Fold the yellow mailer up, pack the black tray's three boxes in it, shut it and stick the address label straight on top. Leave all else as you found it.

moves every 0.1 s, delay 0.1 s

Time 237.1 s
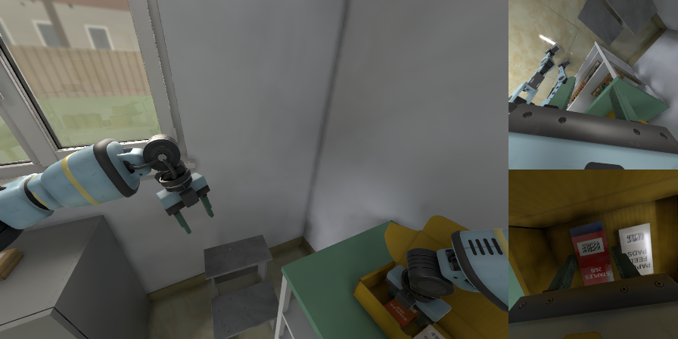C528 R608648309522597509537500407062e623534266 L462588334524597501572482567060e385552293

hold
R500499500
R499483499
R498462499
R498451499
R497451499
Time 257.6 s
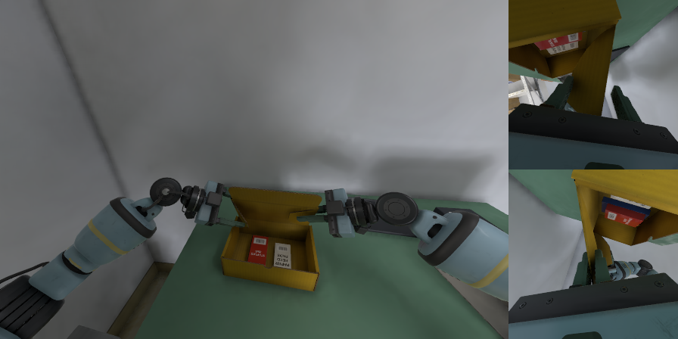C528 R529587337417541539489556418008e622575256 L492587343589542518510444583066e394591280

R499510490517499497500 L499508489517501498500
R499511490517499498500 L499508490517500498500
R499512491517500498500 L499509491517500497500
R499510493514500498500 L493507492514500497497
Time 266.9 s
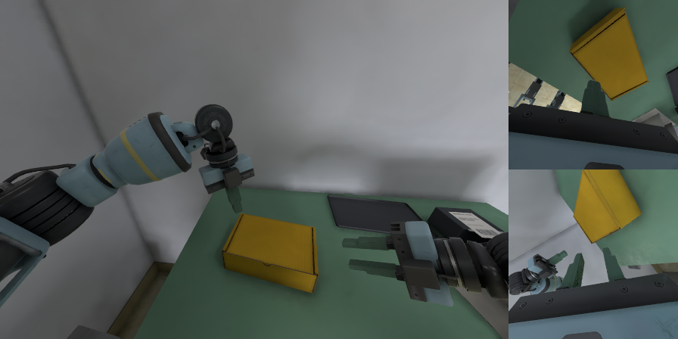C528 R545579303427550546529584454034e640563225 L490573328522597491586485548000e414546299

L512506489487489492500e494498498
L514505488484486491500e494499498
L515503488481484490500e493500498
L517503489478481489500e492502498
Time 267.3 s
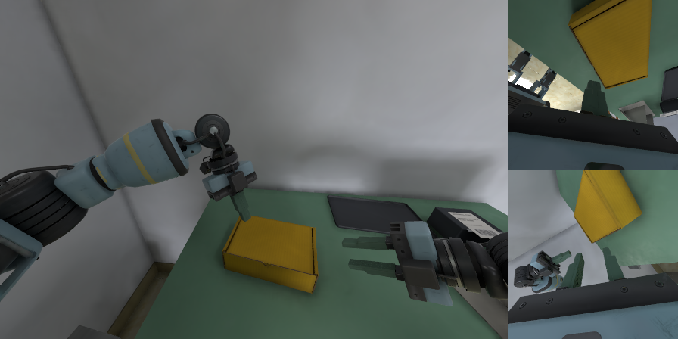C528 R545579303427550546529584454034e640563225 L497576323541587472570490571000e411545298

L517499491476479489500e492501498
L517494496474476490500e491500497
L516493501471474490500e491500497
L515491507470472490500e489500496
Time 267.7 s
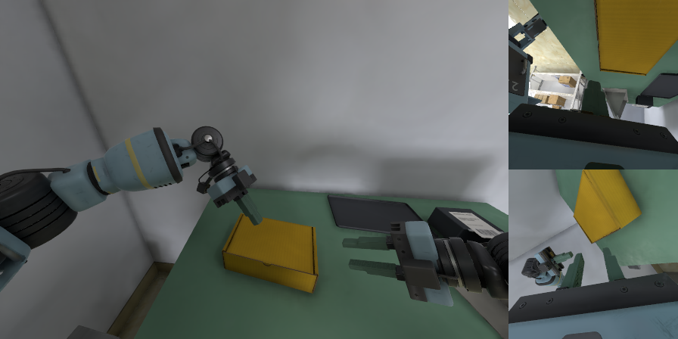C528 R545579303427550546529584454034e640563225 L504574321562568461544511589000e408545297

L513490515468470491500e491501497
L509490522467470492500e490502496
L505490529466469492500e490501496
L501493534467469492500e488501495
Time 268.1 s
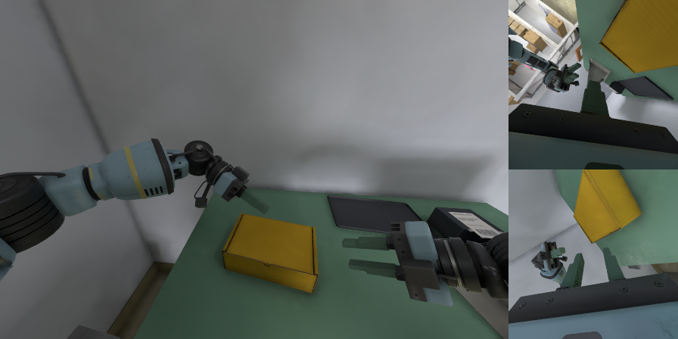C528 R545579303427550546529584454034e640564225 L508569330586540468507552585000e404546296

L496496539467469493500e490500496
L491499541468471494500e491500496
L487500542471472493500e491500496
L483506542472474494500e491503496
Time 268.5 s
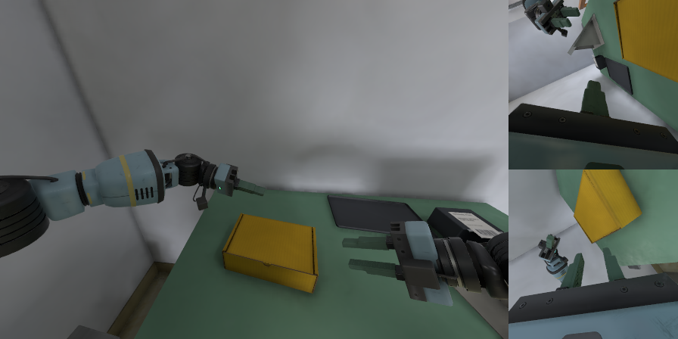C528 R545579303427550546529584454034e640564225 L504569348598521495484586548000e400546294

L481507538475477494500e493501497
L481508533478479495500e493501497
L481508529482482496500e494500497
L483509523485485496500e495502498
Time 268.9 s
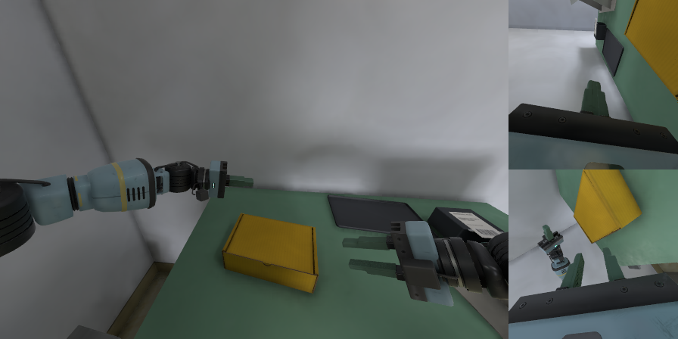C528 R545579303427550546529584454034e640563225 L496572363597516519482598510000e397546293

L487506518489489497500e496499497
L491506511492493498500
L495502506496496499500
hold
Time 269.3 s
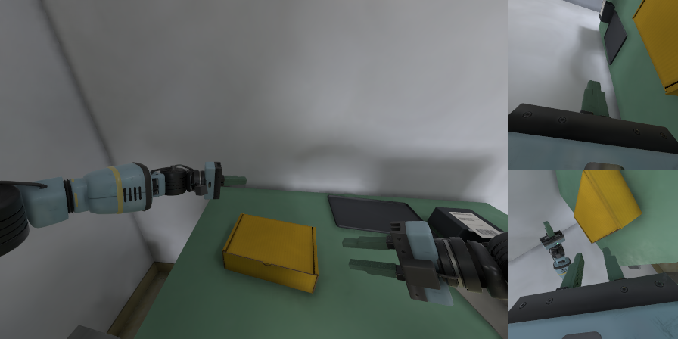C528 R545579303427550546529584454034e640563225 L492574369594516529485599495000e396546292

hold
hold
B500497498
B501492495
B501485492
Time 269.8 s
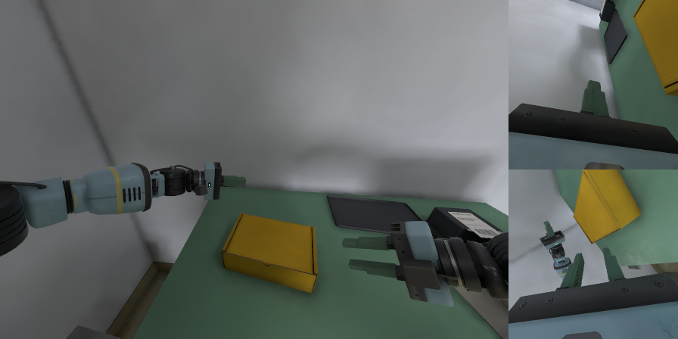C528 R546579303427550546529584454034e641564225 L492574369594515529485599495000e397546292

B501478489
B501472486
B501468484
B502467483
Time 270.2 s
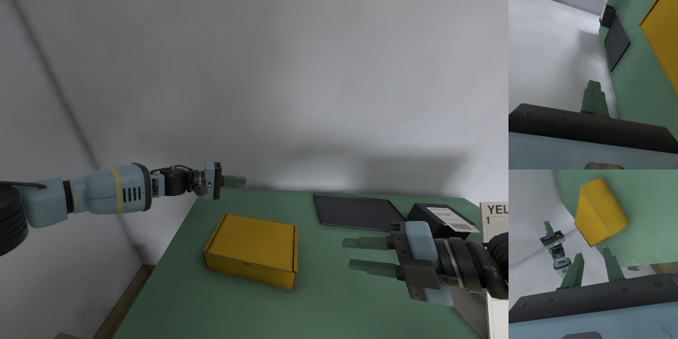C528 R545579303427550546529584454034e641563225 L492574369594516529485599495000e396546292

B502467482
B501468483
B501471485
B501475487
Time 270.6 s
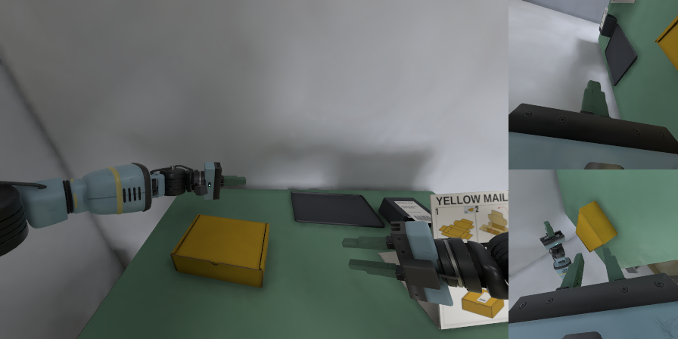C528 R545579303427550546529584454034e640563225 L492574369594516529485599495000e396546292

B501481490
B501487493
B501494497
B501496498
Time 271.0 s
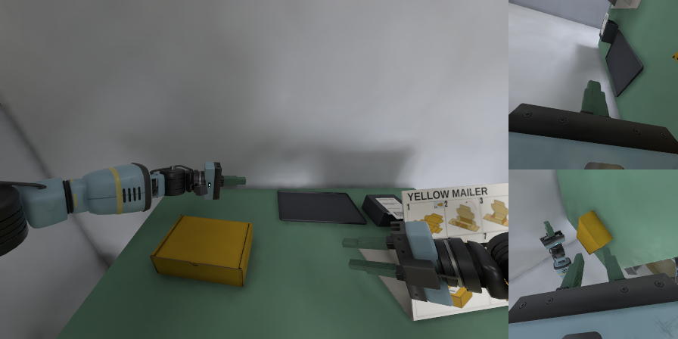C528 R545579303427550546529584454034e640563225 L491574369594516529485599495000e395546292

B501492495
B502484491
B504477488
B505472485
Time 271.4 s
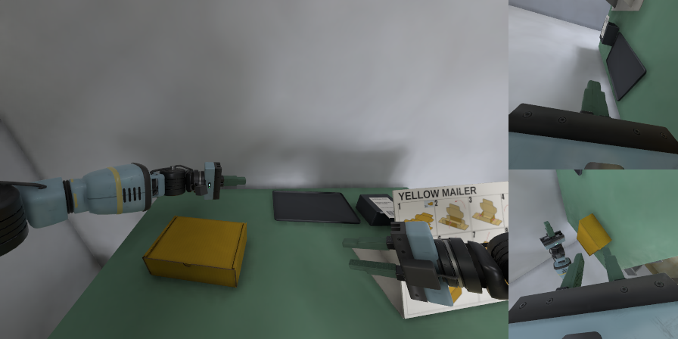C528 R545579303427550546529584454034e641564225 L492574369594516529485599495000e396546292

B506468483
B506467482
B506467483
B505469484
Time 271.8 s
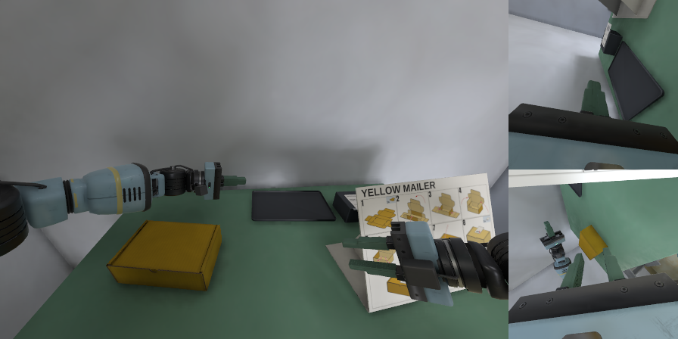C528 R545579303427550546529584454034e640563225 L492574369594516529485599495000e396546292

B505472485
B504478487
B503484491
B501491495
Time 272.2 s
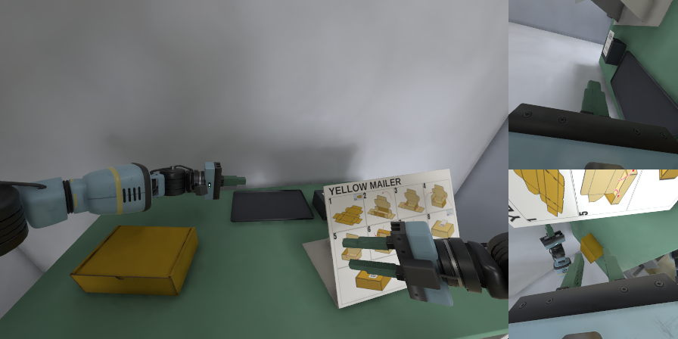C528 R545579303427550546529584454034e640563225 L492574369594516529485599495000e395546292

B501496498
B502495497
B504488493
B506480489
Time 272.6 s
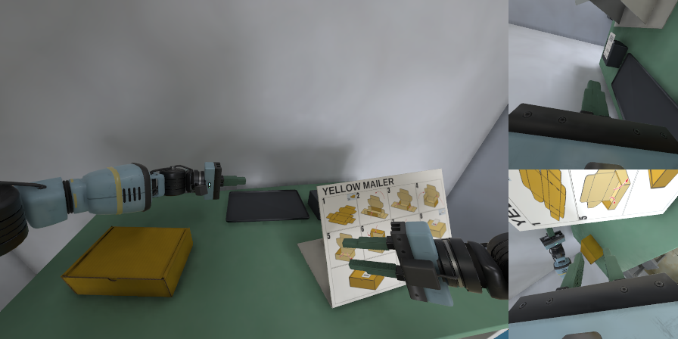C528 R546579303427550546529584454034e642564225 L492574369594515529485599495000e397546292

B508473486
B509469483
B509467482
B509467482
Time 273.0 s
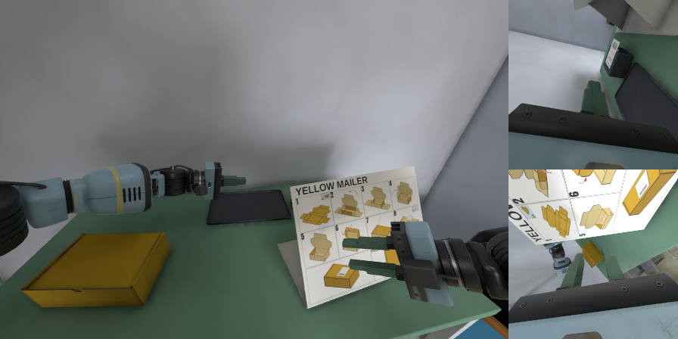C528 R545579303427550546529584454034e641563225 L492574369594516529485599495000e396546292

B509468483
B508471484
B507475486
B506481489
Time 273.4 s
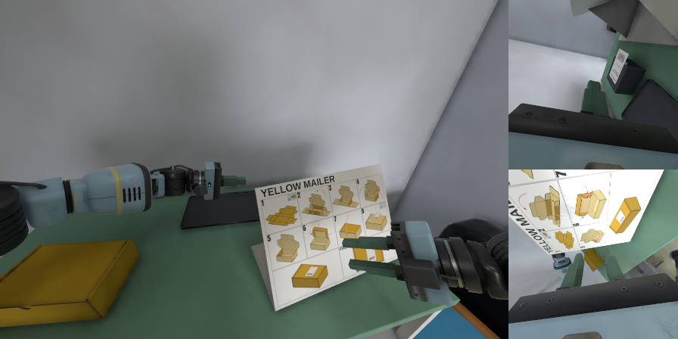C528 R545579303427550546529584454034e640563225 L492574369594516529485599495000e395546292

B504488493
hold
hold
hold
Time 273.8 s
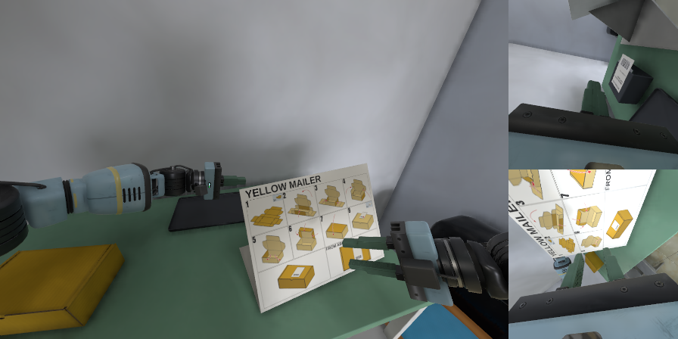C528 R545579303427550546529584454034e640563225 L492574369594516529485599495000e396546292

L507513501500500500514 B500499500
L517527502500500500528
L521533502
L517528502
